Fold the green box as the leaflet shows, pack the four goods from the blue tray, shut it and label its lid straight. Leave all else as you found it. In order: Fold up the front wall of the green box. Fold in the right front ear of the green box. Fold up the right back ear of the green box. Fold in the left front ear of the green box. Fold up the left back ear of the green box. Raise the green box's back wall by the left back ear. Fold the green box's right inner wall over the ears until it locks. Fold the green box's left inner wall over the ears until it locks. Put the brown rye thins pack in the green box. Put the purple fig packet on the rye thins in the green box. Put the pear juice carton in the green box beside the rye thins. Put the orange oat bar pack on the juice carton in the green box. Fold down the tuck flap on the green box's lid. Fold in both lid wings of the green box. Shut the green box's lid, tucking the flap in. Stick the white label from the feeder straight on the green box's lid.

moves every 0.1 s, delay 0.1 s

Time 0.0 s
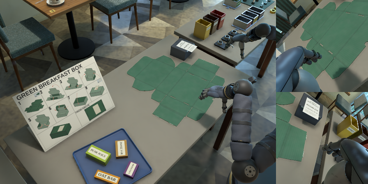C546 R638734552500600500440500580096t515488623i521606624m504606625r487607622l472604602e727714550 L588731450500600500560500420096t515512623i521394624m504394625r487393622l472396602e597726362

hold
R500499500 L500499500
R500495500e500495500 L500495500e500496500
R500490500e500490500 L500491500e500491500
R500486500e500486500 L501486500e500486500
R501483500e500483500 L501483500e500482500
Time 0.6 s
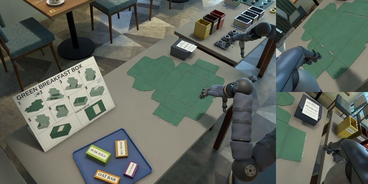C546 R638732553500600500440500580096t515488623i521606624m504606625r487607622l472604602e727712550 L587730450500600500560500420096t515512623i521394624m504394625r487393622l472396602e596724362

R500479500e500480500 L500478500e500479500
R500475500e499477500 L500475500e499476500
R500473499e499476500 L500473500e498473500
R500476499e500477500 L500476500e499476500
